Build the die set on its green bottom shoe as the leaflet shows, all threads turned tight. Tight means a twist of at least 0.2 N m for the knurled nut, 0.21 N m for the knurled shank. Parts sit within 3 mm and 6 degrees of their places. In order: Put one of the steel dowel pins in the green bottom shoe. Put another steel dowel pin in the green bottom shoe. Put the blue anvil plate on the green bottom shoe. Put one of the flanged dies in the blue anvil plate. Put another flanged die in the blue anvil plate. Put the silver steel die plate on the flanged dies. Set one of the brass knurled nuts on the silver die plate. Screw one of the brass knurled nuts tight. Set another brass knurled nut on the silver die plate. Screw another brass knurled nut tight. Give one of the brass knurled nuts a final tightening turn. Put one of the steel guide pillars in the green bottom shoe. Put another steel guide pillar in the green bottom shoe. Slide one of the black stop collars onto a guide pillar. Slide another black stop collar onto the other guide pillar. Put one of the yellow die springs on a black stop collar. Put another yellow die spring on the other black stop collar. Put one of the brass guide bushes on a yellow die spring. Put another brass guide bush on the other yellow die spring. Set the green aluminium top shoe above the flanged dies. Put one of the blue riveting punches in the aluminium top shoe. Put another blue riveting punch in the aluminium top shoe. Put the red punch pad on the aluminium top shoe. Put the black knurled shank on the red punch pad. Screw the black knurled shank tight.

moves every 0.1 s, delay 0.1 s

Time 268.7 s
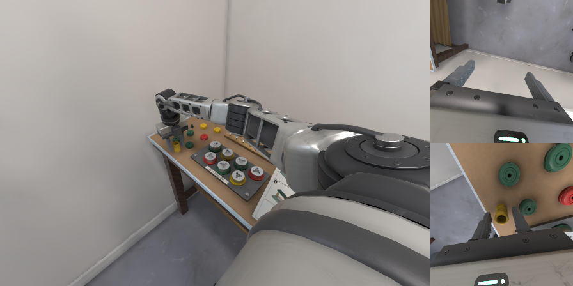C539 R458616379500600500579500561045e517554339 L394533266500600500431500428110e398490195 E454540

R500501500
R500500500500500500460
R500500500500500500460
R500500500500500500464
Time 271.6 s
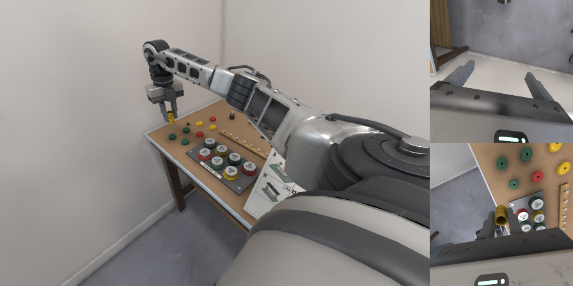C540 R458580379500600499579500561025e518539342 L394533266500600500431500428110e398490195 E454540

B458500499
B454500499
B450500500
B446500500
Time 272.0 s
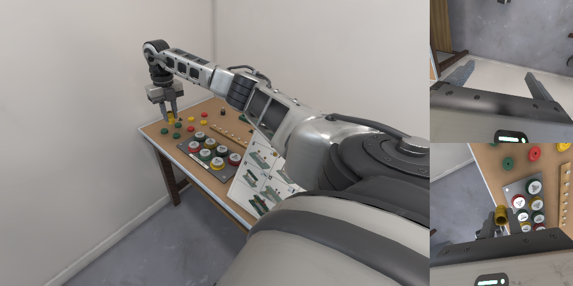C540 R458580379500600500579500561025e520539340 L394533266500600500431500428110e400490193 E454540

B442500500
B438500500
B435500500
B433500499
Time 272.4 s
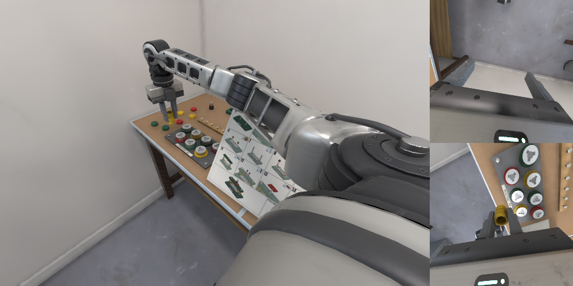C540 R458580379500600500579500561025e518539342 L394533266500600500431500428110e398490195 E454540

B431500499
B429500500
B427500500
B426500499
